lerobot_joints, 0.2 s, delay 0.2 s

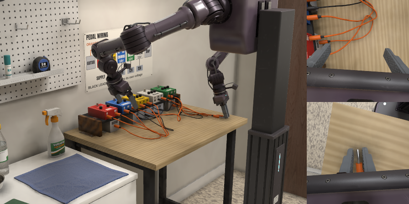R joints 57 51 -113 89 -58 -14 -70, 269 -314 16, -30 -10 -95, -32 95 0, 17. L joints 50 60 -67 84 -73 11 6, 445 267 182, -10 -46 -88, -98 21 0, 110. Torso joints 913. Base. Camera -833 1639 741, 61 -74 -28, -77 -64 1
{"right_j1.pos": 56.6, "right_j2.pos": 50.9, "right_j3.pos": -112.6, "right_j4.pos": 88.7, "right_j5.pos": -57.8, "right_j6.pos": -13.8, "right_j7.pos": -70.0, "right_grip.pos": 16, "left_j1.pos": 50.2, "left_j2.pos": 59.5, "left_j3.pos": -66.8, "left_j4.pos": 84.0, "left_j5.pos": -72.7, "left_j6.pos": 10.6, "left_j7.pos": 5.9, "left_grip.pos": 100, "t1.pos": 913.5, "forward.pos": 0.0, "left.pos": 0.0, "turn_left.pos": 0.0}

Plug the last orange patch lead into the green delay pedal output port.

{"right_j1.pos": 57.4, "right_j2.pos": 47.8, "right_j3.pos": -111.6, "right_j4.pos": 85.1, "right_j5.pos": -59.6, "right_j6.pos": -12.0, "right_j7.pos": -69.9, "right_grip.pos": 16, "left_j1.pos": 50.2, "left_j2.pos": 59.5, "left_j3.pos": -66.8, "left_j4.pos": 84.1, "left_j5.pos": -72.7, "left_j6.pos": 10.6, "left_j7.pos": 6.0, "left_grip.pos": 100, "t1.pos": 913.5, "forward.pos": 0.2, "left.pos": -0.1, "turn_left.pos": 0.0}
